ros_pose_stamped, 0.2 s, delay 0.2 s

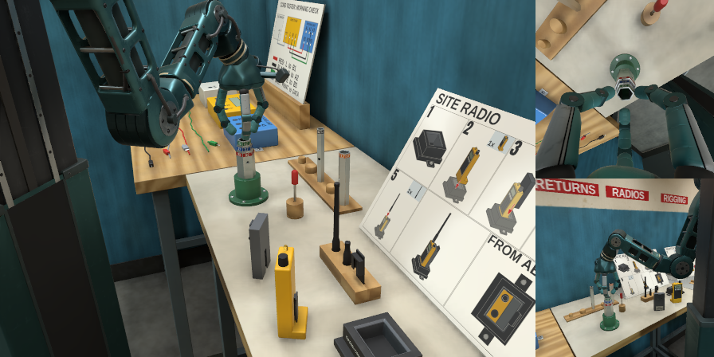R 98 407 165, -2 0 -100, -46 -89 1, 35, tips 0 -26 153, 22 13 153, -22 13 152. Base. Camera 514 -451 482, -36 84 -42, 93 37 -5
pose: {position: {x: 0.0981, y: 0.4072, z: 0.1651}, orientation: {x: 0.971, y: -0.238, z: -0.009, w: 0.002}}
gripper: {position: 0.0346}
thumb: {thumb_x: 0.0000, thumb_y: -0.0255, thumb_z: 0.1527}
index: {index_x: 0.0221, index_y: 0.0128, index_z: 0.1526}
middle: {middle_x: -0.0223, middle_y: 0.0129, middle_z: 0.1524}
base: {forward: 0.0000, left: 0.0000, turn_left: 0.000}

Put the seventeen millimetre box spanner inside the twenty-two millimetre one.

pose: {position: {x: 0.1222, y: 0.4108, z: 0.1712}, orientation: {x: 0.939, y: -0.343, z: -0.015, w: 0.013}}
gripper: {position: 0.0347}
thumb: {thumb_x: 0.0000, thumb_y: -0.0250, thumb_z: 0.1523}
index: {index_x: 0.0214, index_y: 0.0128, index_z: 0.1518}
middle: {middle_x: -0.0227, middle_y: 0.0125, middle_z: 0.1524}
base: {forward: -0.0002, left: 0.0000, turn_left: 0.000}
